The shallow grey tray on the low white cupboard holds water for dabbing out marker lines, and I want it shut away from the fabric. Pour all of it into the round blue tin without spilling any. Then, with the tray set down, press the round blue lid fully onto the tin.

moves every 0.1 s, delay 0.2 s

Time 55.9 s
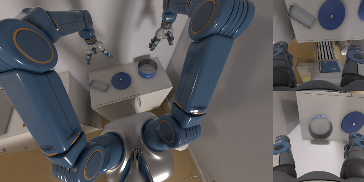C564 R539607388500600500404500472115t500428616i515570617m485570617e548533314 L439612363500600500596500528115t500572616i515429617m485429617e437534289

hold
R500501500 L500501499
R500506500e500506500 L500506499e500506500
R500513499e500513500 L500513500e500514500
R500518499e500519500 L500518500e500519500
R500522500e500521500 L500522500e500521500
R500525500e500522501 L500525499e500522501
R500524499e500521501 L500524499e500521501
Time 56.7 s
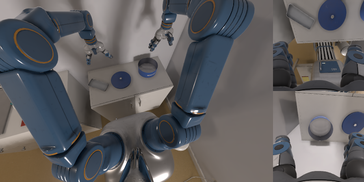C564 R539607388500600500404500472115t500428616i515570617m485570617e548534314 L439612363500600500596500528115t500572616i515429617m485429617e437536290

R500519499e500520500 L500520500e500520500
R501518499e500520499 L500518500e500520500
R500519500e500520500 L500519499e500520500
R500520500e500520500 L500520499e500520500
R500520500e500520500 L500520500e500520500
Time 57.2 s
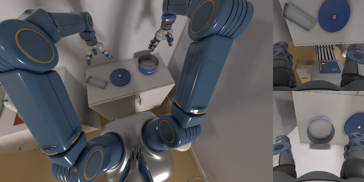C564 R539608388500600500404500472115t500428616i515570617m485570617e548535314 L439613364500600500596500528115t500572616i515429617m485429617e437536290

R500519499e500520500 L500519500e500520500
R500519499e500520500 L500518499e500520500
R500519499e500520500 L500519499e500520500
R500519500e500520500 L501519500e500520500
R500519500e500520500 L500520500e500520500
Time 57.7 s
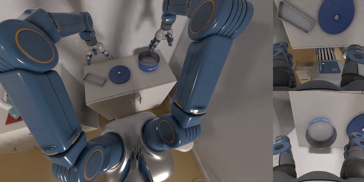C564 R539608388500600500404500472115t500428616i515570617m485570617e548535314 L439613363500600500596500528115t500572616i515429617m485429617e437536290

R501519499e500520500 L500520499e500520500
R500516499e500519499 L500516499e500519499
R500510500e500515499 L500509500e500515498
Re500507499 L500503500
hold
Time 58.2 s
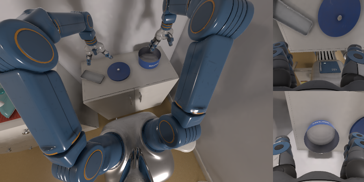C564 R539607388500600500404500472115t500428616i515570617m485570617e548534314 L439612363500600500596500528115t500572616i515429617m485429617e437535289

R500500499
hold
hold
hold
hold
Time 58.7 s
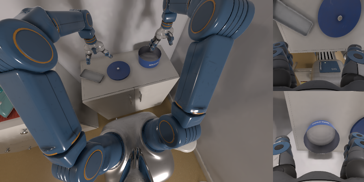C564 R539607388500600500404500472115t500428616i515570617m485570617e548533314 L439612363500600500596500528115t500572616i515429617m485429617e437534289

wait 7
Rt500501500i500497500m500497500 L499498498
Rt500505500i500495500m500495500 L496495495500499500500
R499500499 L489490489500497500500
R497500499500501500500t500504500i500496500m500496500 L481487481500495500500
R493499498500504500500i500499500m500499500 L471486472500493500500
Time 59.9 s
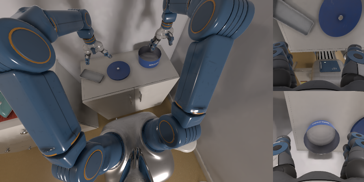C564 R539607388500600500404500472111t500432616i515566618m485566618e548533314 L436609361500600500595500530115t500572616i515429617m485429617e436533287

R487499497500507500500t500507502i500494501m500494501 L463487465500491500500
R478499495500511500500t500501500i500499500m500499500 L458490460500490500500
R469500494500515500500t500506502i500496501m500496501 L455493458500489500500
R460500492500519500500t500499500i500501500m500501500 L454496457500489500500
R452501491500523500500t500503501i500497501m500497501 L455499457499489500500
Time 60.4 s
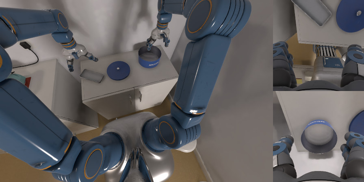C564 R529607387500600500401500488103t500437617i515562618m485562618e543532314 L416604342500600500589500546115t500572616i515429617m485429617e427523269

R445503489500527500500t500498499i500501499m500501499 L455499457499489500500
R440506488500529500500t500502500i500498500m500498500 L455500458500489500500
R438508488501530501500t500505501i500496501m500496501 L457500460500490500500
R438511488501531501500t500497499i500502499m500502499 L461500463499491500500
R438515488500531501500i500503499m500503499 L469499470499492500500
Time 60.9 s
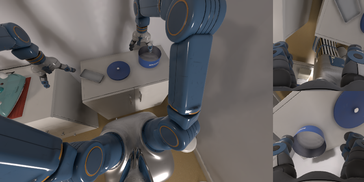C564 R499609381500600500408500539099t500439618i515560618m485560618e528532313 L391603319500600501577499564115t500572616i515429617m485429617e420520253

R438517489500531502500 L477499478500494501500
R437518489500531502500t500498499 L486500487500497501500
R438520488500531502500 L494500494500499500500
R438521488500531503500e455522495
R438521488500531503500
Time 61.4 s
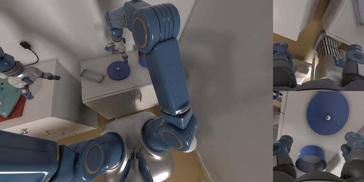C564 R464619374498600501445498584105t500435616i515563618m485563618e505540313 L380603308500600500571500571115t500572616i515429617m485429617e418519247

R438521488500531503500
R439521489500530503500
R444521490499528503500
R449520490499525503500
R458517492499521503500
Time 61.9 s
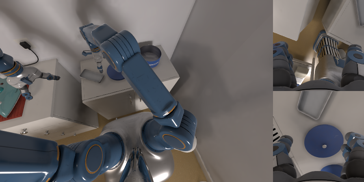C564 R430631368494600502500498600105t500435616i515563618m485563618e482558310 L380603308500600500571500571115t500572616i515429617m485429617e418519247

R466515493500517503500
R476512496500513502500
R484509497500508502500
R492507499500504502500
R496504499500502501500
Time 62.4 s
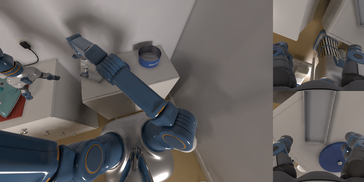C564 R413639365491600503529499596105t500435616i515563618m485563618e474576310 L380603308500600500571500571115t500572616i515429617m485429617e418519247

hold
hold
hold
hold
R501503500t500502500i500499500m500499500
R501508499t500502501i500498501m500498501
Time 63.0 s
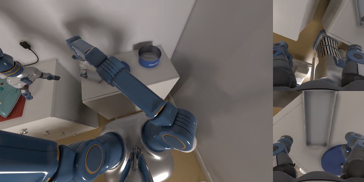C564 R412640364490599504531500595105t500435616i515563618m485563618e473578310 L380603308500600500571500571115t500572616i515429617m485429617e418519247

R500514498t500501500i500499500m500499500
R500519497t500502500i500498500m500498500
R501524498499500500500t500506501i500495501m500495501
R500525499t500500499i500500499m500500499
R500524500
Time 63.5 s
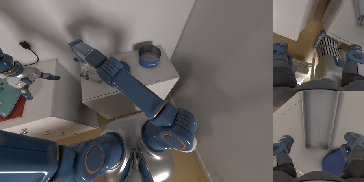C564 R412647364490599503531500595101t500438617i515561618m485561618e473580310 L380603308500600500571500571115t500572616i515429617m485429617e418519247

R500521499t500497499i500502499m500502499
R500516499
R500510500
R500504500
hold
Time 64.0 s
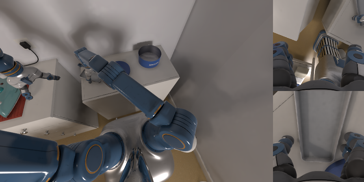C564 R412659363490599503531501595101t500437616i515561617m485561617e472587311 L380603308500600500571500571115t500572616i515429617m485429617e418519247

hold
hold
hold
R501501500
R501503500
R500504500
